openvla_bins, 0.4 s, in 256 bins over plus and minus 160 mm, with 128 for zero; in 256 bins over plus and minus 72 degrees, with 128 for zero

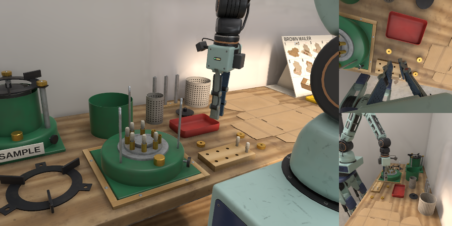R 136 -9 768, -5 92 38, 52 -30 80, 22. Base. Camera 398, 5 -92 -39

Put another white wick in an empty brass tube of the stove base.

172 164 124 128 135 131 41 128 128 128
